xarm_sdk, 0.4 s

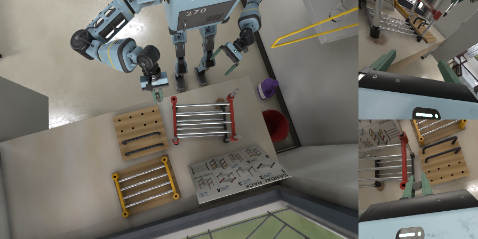R 440 -307 291, 55 -3 -84, -4 -100 0, 17. L 285 52 113, 50 -83 -24, -74 -56 37, 110. Base. Camera 698 -269 1190, -16 3 -99, 23 97 -1
right.set_servo_cartesian([440.1, -307.4, 290.6, 179.9, -33.3, -2.4])
right.set_gripper_position(129)
left.set_servo_cartesian([285.4, 52.1, 112.8, 122.9, -63.5, 0.9])
left.set_gripper_position(850)
base.move(0.0, 0.0, 0.0)

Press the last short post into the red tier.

right.set_servo_cartesian([429.9, -268.4, 313.2, 179.8, -33.4, 1.9])
right.set_gripper_position(0)
left.set_servo_cartesian([285.6, 52.2, 112.9, 122.9, -63.5, 1.0])
base.move(0.0, -0.2, 0.0)
